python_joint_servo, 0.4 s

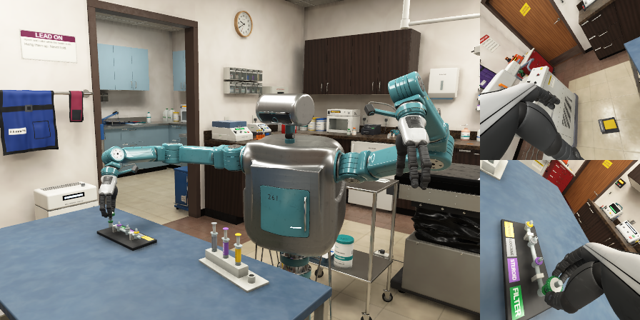R joints 93 90 -78 78 113 -65 -42, 471 -572 84, -1 -1 -100, 90 43 -1, 25, tips 16 26 124, 24 66 125, 6 66 125. L joints 134 60 -82 83 77 -100 38, 546 430 336, 0 -1 -100, -94 -35 0, 96, tips 15 12 123, 21 -106 124, 4 -106 125. Torso joints 224. Base. Camera 1430 448 508, -88 -44 -17, -45 90 0
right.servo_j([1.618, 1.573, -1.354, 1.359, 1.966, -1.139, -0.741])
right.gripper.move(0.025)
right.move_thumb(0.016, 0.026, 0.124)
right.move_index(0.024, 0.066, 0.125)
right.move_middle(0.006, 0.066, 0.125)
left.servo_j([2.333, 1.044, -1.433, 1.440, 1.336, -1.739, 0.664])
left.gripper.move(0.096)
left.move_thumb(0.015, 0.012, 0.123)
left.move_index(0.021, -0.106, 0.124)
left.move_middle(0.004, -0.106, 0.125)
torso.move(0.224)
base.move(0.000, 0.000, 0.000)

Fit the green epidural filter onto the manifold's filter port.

right.servo_j([1.611, 1.684, -1.368, 1.748, 1.331, -1.012, 0.452])
right.gripper.move(0.010)
right.move_thumb(0.016, 0.038, 0.121)
right.move_index(0.023, 0.061, 0.124)
right.move_middle(0.006, 0.061, 0.123)
left.servo_j([2.338, 1.041, -1.431, 1.436, 1.336, -1.743, 0.662])
torso.move(0.222)
